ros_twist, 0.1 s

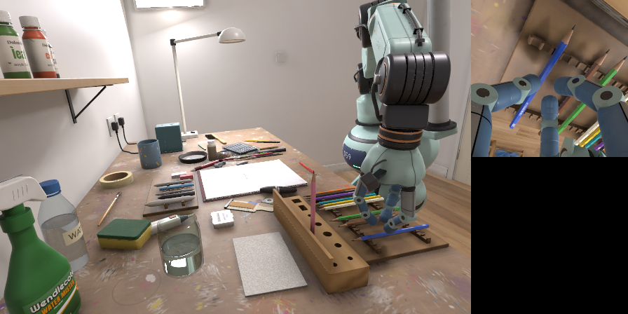R 339 532 51, 0 -10 -99, 0 -99 10, 15, tips 0 -19 147, 11 7 147, -12 7 146. Base. Camera 669 903 328, -16 -94 -30, -98 19 -7

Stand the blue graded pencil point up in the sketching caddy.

twist: {linear: {x: -0.002, y: -0.001, z: -0.070}, angular: {x: 0.00, y: 0.00, z: 0.00}}
gripper: {position: 0.015}
thumb: {thumb_x: 0.000, thumb_y: 0.000, thumb_z: 0.000}
index: {index_x: 0.000, index_y: 0.000, index_z: 0.000}
middle: {middle_x: 0.000, middle_y: 0.000, middle_z: 0.000}
cmd_vel: {linear: {x: 0.000, y: 0.000}, angular: {z: 0.00}}
